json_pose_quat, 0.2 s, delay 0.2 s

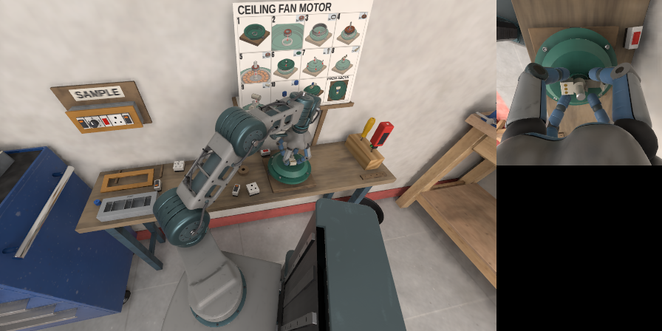R -101 -531 114, 3 -8 -100, -40 -91 6, 54, tips 0 -36 158, 36 0 157, 0 37 158, -37 0 158. Base. Head -78 48. Camera -43 85 703, 14 -66 -74, -98 -21 0
{"arm": {"position": [-0.101, -0.531, 0.114], "rotation": [0.035, 0.978, -0.206, 0.024], "gripper": 0.054, "thumb": [0.000, -0.036, 0.158], "index": [0.036, 0.000, 0.157], "middle": [0.000, 0.037, 0.158], "ring": [-0.037, 0.000, 0.158]}, "base": [0.000, 0.000, 0.000], "head": [-1.360, 0.831]}

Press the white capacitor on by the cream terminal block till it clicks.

{"arm": {"position": [-0.082, -0.517, 0.157], "rotation": [0.082, 0.985, -0.148, 0.036], "gripper": 0.076, "thumb": [0.000, -0.047, 0.158], "index": [0.047, 0.000, 0.157], "middle": [0.000, 0.048, 0.158], "ring": [-0.048, 0.000, 0.158]}, "head": [-1.358, 0.831]}
